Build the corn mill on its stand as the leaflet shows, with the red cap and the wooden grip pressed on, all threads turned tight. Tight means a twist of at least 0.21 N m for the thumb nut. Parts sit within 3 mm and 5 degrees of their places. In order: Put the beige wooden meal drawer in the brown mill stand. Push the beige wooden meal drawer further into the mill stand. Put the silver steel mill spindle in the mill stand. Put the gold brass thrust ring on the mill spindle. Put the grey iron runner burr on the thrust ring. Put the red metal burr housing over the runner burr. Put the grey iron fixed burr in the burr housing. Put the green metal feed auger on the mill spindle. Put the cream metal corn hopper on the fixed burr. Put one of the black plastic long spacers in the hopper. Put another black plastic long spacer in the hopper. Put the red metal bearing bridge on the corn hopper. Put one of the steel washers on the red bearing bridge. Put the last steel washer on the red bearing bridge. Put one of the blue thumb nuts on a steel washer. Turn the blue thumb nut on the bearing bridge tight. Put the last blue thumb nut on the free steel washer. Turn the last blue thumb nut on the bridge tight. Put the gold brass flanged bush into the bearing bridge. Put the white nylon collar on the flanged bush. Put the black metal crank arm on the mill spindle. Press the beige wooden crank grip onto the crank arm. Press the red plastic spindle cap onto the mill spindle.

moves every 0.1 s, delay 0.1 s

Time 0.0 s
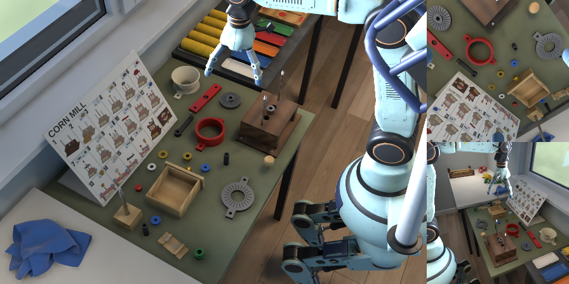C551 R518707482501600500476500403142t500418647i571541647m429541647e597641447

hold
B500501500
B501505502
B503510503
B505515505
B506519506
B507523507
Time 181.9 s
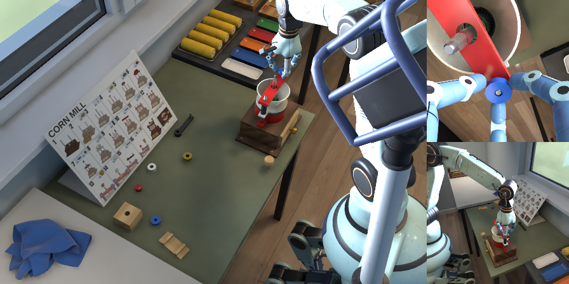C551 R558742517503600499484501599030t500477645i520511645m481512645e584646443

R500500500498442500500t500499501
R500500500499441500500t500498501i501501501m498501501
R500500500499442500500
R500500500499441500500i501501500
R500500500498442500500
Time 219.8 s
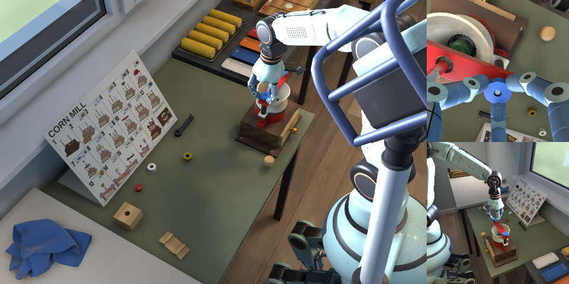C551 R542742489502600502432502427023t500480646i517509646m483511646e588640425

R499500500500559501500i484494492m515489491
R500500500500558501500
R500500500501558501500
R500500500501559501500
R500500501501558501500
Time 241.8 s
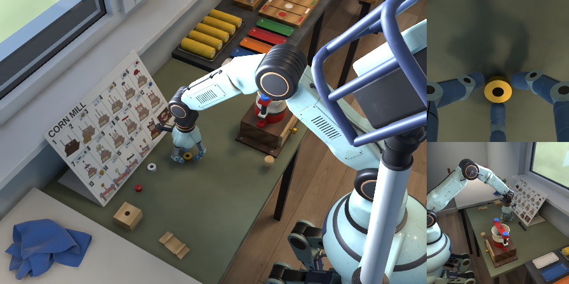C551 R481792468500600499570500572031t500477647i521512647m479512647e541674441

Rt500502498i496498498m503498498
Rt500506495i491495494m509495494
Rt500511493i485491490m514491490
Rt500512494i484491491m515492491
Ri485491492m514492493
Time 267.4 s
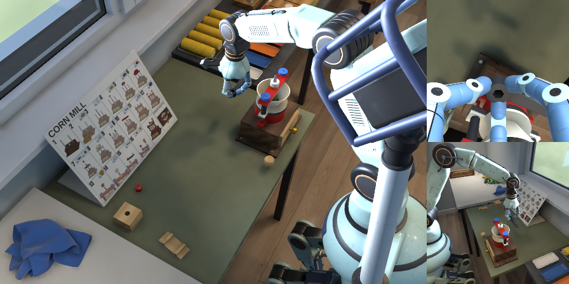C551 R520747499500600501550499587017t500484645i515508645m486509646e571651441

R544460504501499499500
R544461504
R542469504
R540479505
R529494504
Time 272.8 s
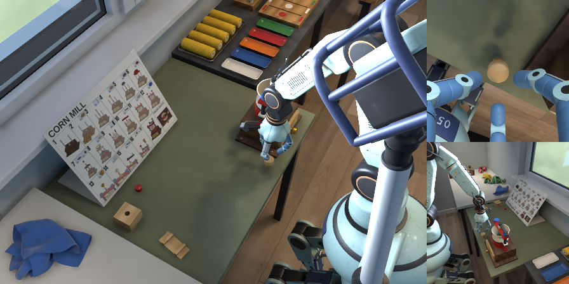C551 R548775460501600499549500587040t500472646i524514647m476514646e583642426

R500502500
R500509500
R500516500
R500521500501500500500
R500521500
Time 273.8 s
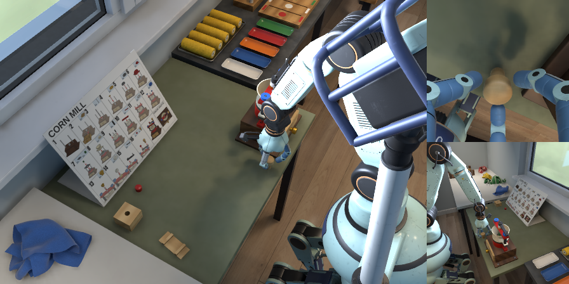C551 R548787460500600500549500587040t500472646i524514647m476514646e575647434

Rt500506500i495497500m504497500
Rt500512500i490494500m510494500
hold
Rt500503499i495497498m505497498
Rt500506496i490494494m510495494
Rt500511493i484491490m515491490
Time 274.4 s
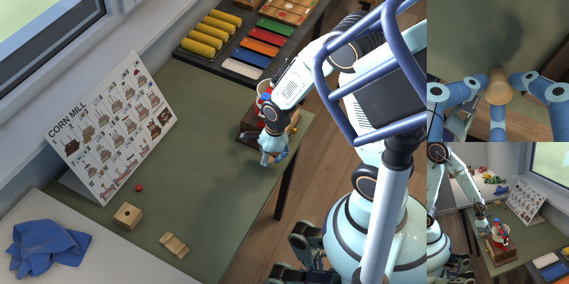C551 R548787460500600500549500587027t500479648i519511648m481511648e575646433

Rt500512494m515492492
hold
hold
R500486500
R502470502
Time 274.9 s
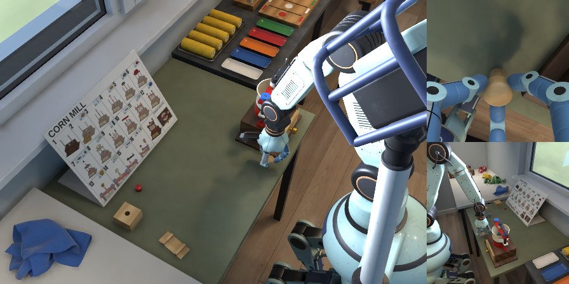C551 R548787460500600500549500587026t500479646i518510646m482510646e575647434

R509457508499500500500
R517451516
R526451524
R532456529
R533459533499500499500
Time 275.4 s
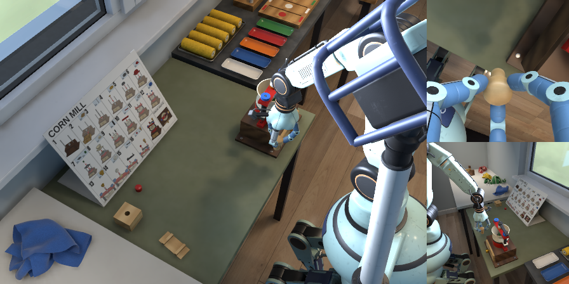C551 R555765466500600499549501587025t500480646i518509646m482510646e591639420

R531462537498500499500
R526462542
R518462547499500500500
R508463549i486493493m514491493
R499462551499500499500
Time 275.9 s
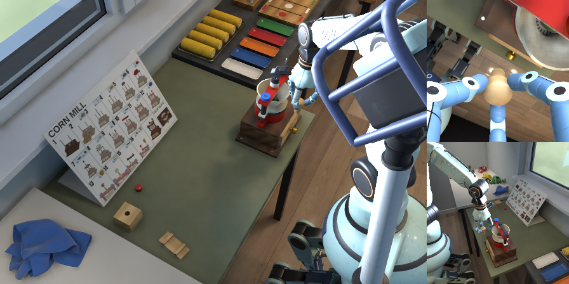C551 R568745485499600497548503587025t500480646i518509646m482510646e594638418

R492462550
R487464549
R486468546500501500500
R487476540
R490488530500500500500
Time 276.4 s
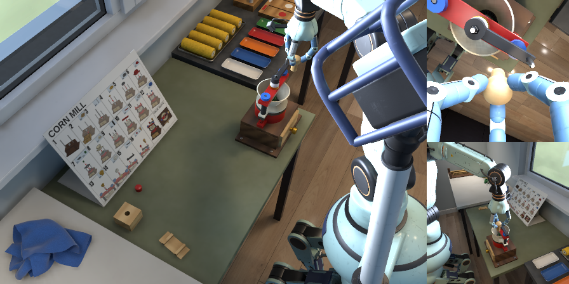C551 R565724511499600495549505587025t500480646i518509646m482510646e589642435

R493500520
R496503510
hold
hold
hold
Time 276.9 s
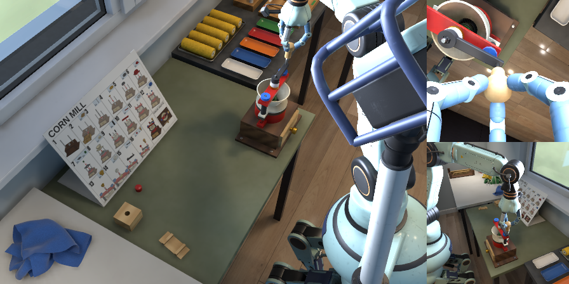C551 R561720522499600495549505587025t500480646i518509645m481510646e587646444

R500501500
R500503500499500501500
R499504500
R500505501499500500500
R500505500
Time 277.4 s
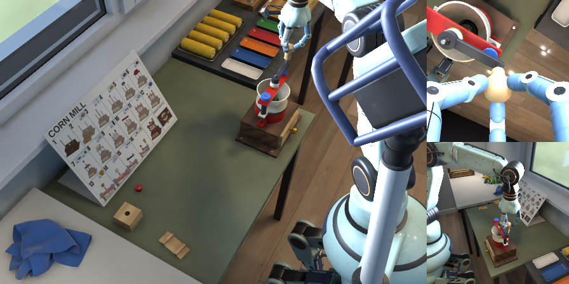C551 R561721522498600494549506587025t500480646i518509645m481510646e587646444

R500505500
R500505500
R500506500
R500506499
R500505499i486494493
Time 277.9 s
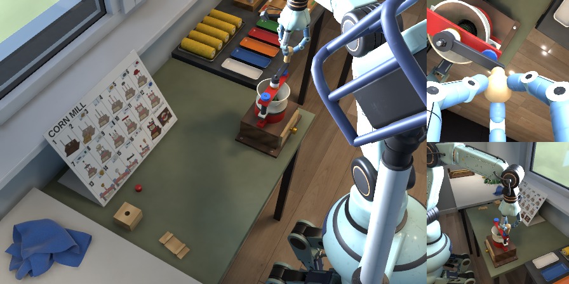C551 R561724522499600494549506587025t500480646i518509645m481510646e586647445

R500505500
R500505500
R500505500
hold
hold
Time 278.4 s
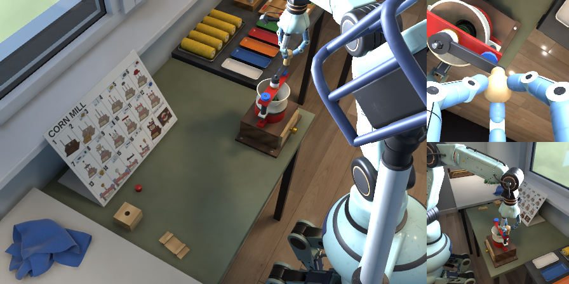C551 R561727522499600494549506587025t500480646i518509645m481510646e586647445

hold
R500502500t500518490i477489487m523486485
R500504499t500526484i468483477m532480475
R499506499t500527484i467483476m533480474
R499507500t500526485
R499508500
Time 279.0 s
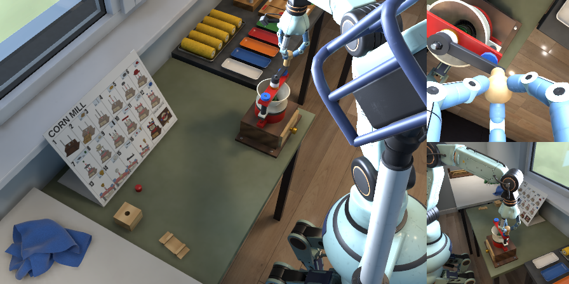C551 R561728522499600494549506587023t500481644i517510645m481510645e586647445

hold
R500508499
R500506499
R499507499
R499508499
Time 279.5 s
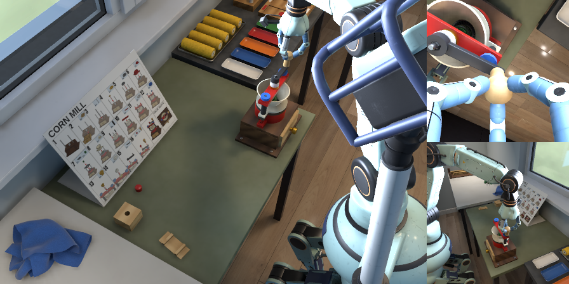C551 R561729522498600494549506587023t500482644i516510645m481510645e586647445

hold
Ri468481475m534481475
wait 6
R499505499
R499503499
R499501500
R499499500t500519490i474485483m527485483
Rt500507497i490495496m510494496
Rt500499500i500501500m499500500
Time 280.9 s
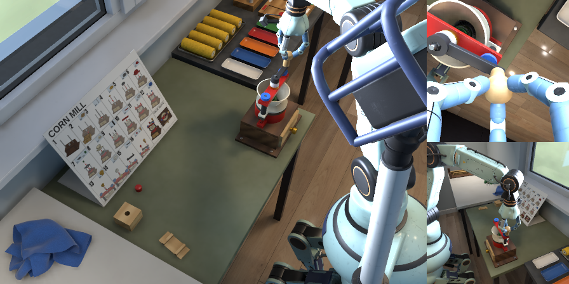C551 R561728522499600493549506587023t500482644i517510645m482511645e586647445

Rt500497500i502502500m498501500
Rt500497500i503501500m498501500
hold
hold
hold
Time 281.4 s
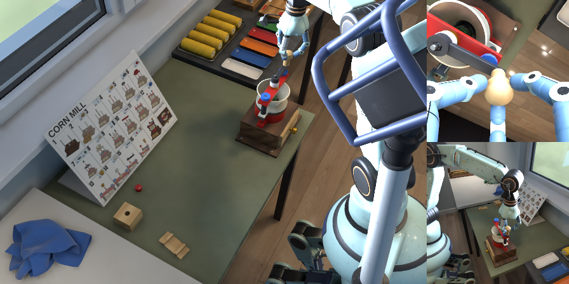C551 R561728522499600494549506587030t500478645i520512646m479512646e586647445

hold
Rt500499500i501501500m499501500
Rt500497501i502502500m498501500
Rt500496502i503502501
Rt500496502
R500498500t500501501i498498501m502499501
R500487499t500506498i492495497m508496497
R498477498t500502500i498498500m503499501
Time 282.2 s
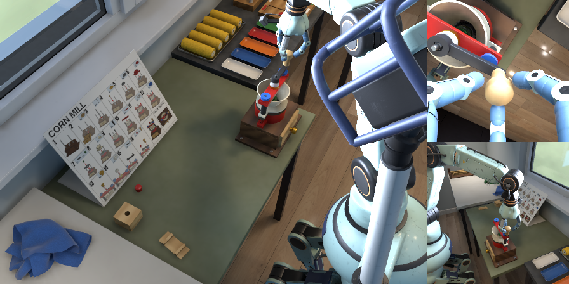C551 R561727522499600493549506587035t500475646i522513647m478513646e586647445

R491478492t500508497i490494496m509495496
R482487487t500498501i502501501m498501501
R477499483m498501501
R474508481i505503502
R471513480
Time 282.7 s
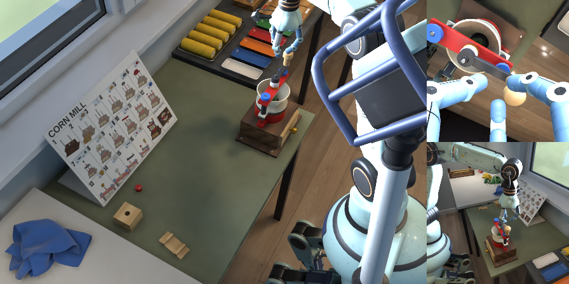C551 R554720517499600494549506587026t500478646i517510645m482511645e585645441

R467518478500500500500
R461522475
R457524471501500500500
R455525468
R454525467
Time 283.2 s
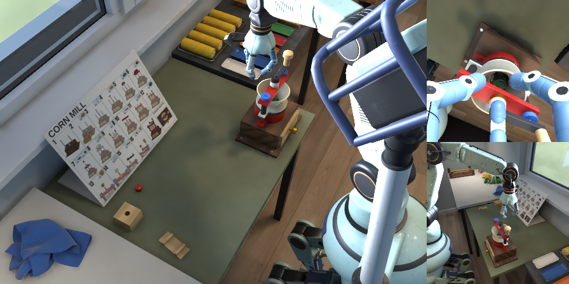C551 R532732502500600495549504587031t500477646i520512646m480512646e581645437

R455524468501500501500
R454524468
R454524468
R453525468
R453525467501500500500
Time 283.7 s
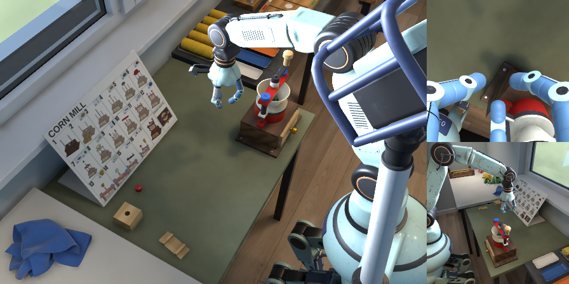C551 R510744485500600496549503587031t500477646i520512646m480512646e571649436

R454524468
R454524467
R453524467
R453524468501500501500
R454524469
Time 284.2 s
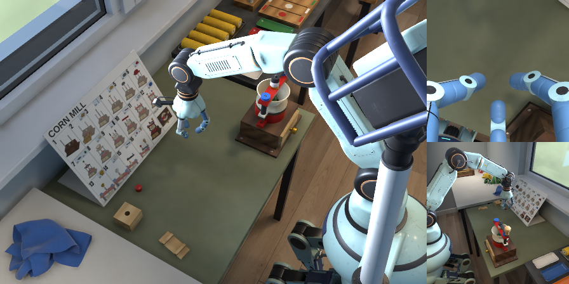C551 R482759465501600498549501587031t500477646i520512646m480512646e555659435

R454524468
R454525468
R453525468501499501500
R454525469
R459523472
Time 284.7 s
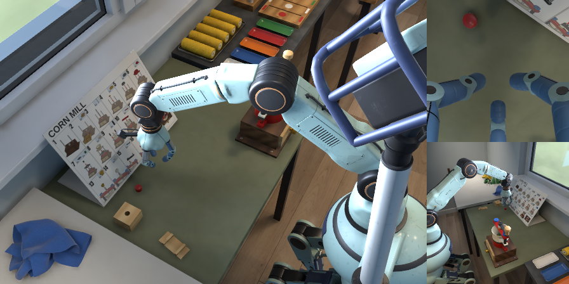C551 R457772447501600500548500588031t500477646i520512646m480512646e536676430

R465522476
R476520485
R487517493
R495510497
hold
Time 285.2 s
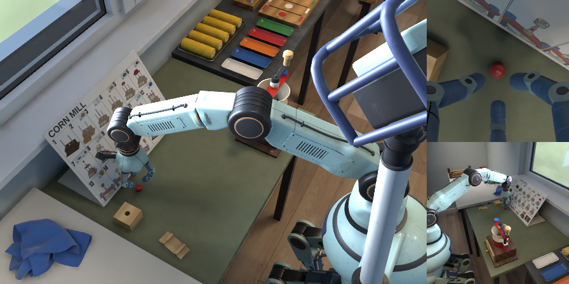C551 R443783438501600500548500588031t500477646i520512646m480512646e524694425

hold
hold
R500508501500501500500
R499517501
R499521501
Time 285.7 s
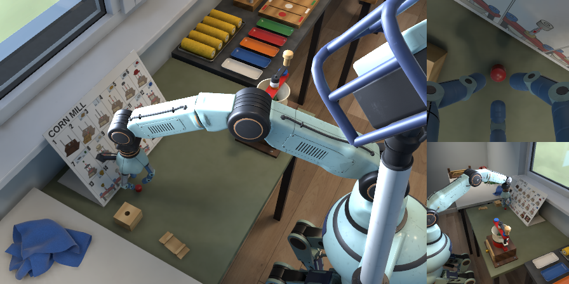C551 R443786438500600500549500587031t500477646i520512646m480512646e524695425

R500520501
R501516501
R500510500
R500506500
hold
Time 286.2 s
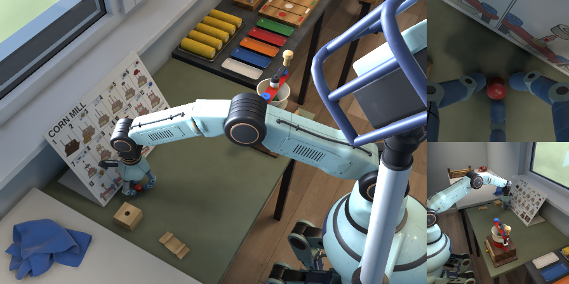C551 R443794438500600500549500587031t500477646i520512646m480512646e522700426

hold
Rt500505500i495497500m505497500
Rt500511500i490494500m510494500
Rt500511500
Rt500503499i496498498m504497498
Rt500504497i493496495m507495495
